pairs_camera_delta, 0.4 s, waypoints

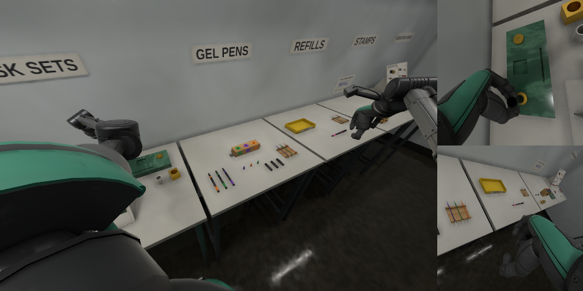R 491 -43 539, 2 78 62, 50 -55 67, 26, tips 16 19 107, 16 76 108, 6 43 75, -10 40 66, -22 39 60. L -497 59 711, -18 91 36, -53 22 -82, 17, tips 16 -25 125, 24 -55 125, 6 -58 125, -10 -42 57, -22 -42 51. Base. Head 35 38. Camera 580, -2 -78 -63

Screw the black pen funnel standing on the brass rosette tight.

R: position x=+0 y=+0 z=+0 grip=+1 thumb thumb_x=+0 thumb_y=+0 thumb_z=+0 index index_x=+0 index_y=+0 index_z=+0 middle middle_x=+0 middle_y=+0 middle_z=+0 ring ring_x=+0 ring_y=+0 ring_z=+0 little little_x=+0 little_y=+0 little_z=+0 | L: position x=+0 y=+3 z=-1 rotation rx=+0.3 ry=+30.1 rz=+23.9 grip=-15 thumb thumb_x=-2 thumb_y=-14 thumb_z=-4 index index_x=-1 index_y=+2 index_z=-1 middle middle_x=-1 middle_y=+6 middle_z=-3 ring ring_x=+0 ring_y=-1 ring_z=-1 little little_x=+1 little_y=+1 little_z=+1 | base forward=+0 left=+0 turn_left=+0.0 | head pan=+0.0 tilt=-0.1
